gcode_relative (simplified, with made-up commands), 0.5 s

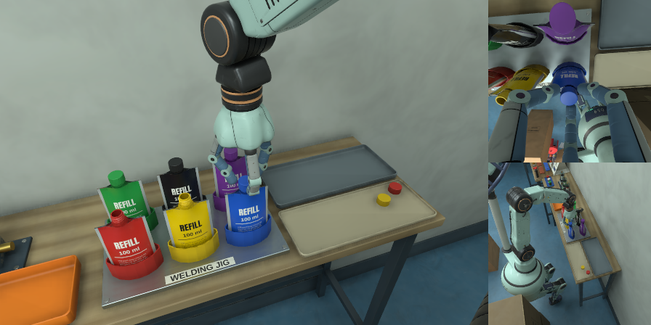R 369 19 161, 0 0 -100, -82 -57 0, 32, tips 0 -25 146, 21 10 146, -19 14 146. Camera 33 278 523, 63 -48 -61, -63 -78 -4

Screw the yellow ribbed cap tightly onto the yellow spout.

G91 G1 X-8.7 Y-22.5 Z31.3 A0.0 B-0.1 C6.8 S44.1
M100 (thumb) 0.0 -0.7 1.0
M100 (index) 1.2 1.3 -0.1
M100 (middle) -1.6 -0.2 1.0
